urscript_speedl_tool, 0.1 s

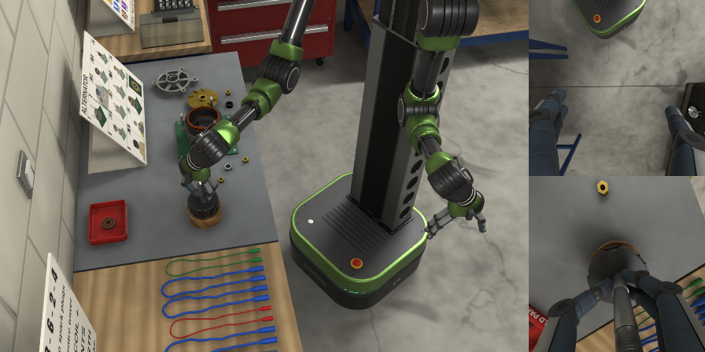R -223 1341 1079, 4 100 -1, 93 -5 -37, 8, tips 0 -12 144, 12 13 146, -12 12 146. L 493 1339 938, 0 100 0, 100 0 6, 126, tips 0 75 145, 12 -74 147, -12 -74 147. Base. Camera 1439, -2 76 65, 100 3 0

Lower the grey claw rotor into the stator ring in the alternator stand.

speedl(in_tool([-0.001, 0.002, -0.051, 0.00, 0.00, 0.00]), a=5) # right
rq_move(255) # right
set_thumb([0.000, 0.000, 0.000]) # right
set_index([0.000, 0.000, 0.000]) # right
set_middle([0.000, 0.000, 0.000]) # right
speedl(in_tool([0.000, 0.000, 0.000, 0.00, 0.00, 0.00]), a=5) # left
rq_move(0) # left
set_thumb([0.000, 0.000, 0.000]) # left
set_index([0.000, 0.000, 0.000]) # left
set_middle([0.000, 0.000, 0.000]) # left
set_base([0.000, 0.000, 0.00])
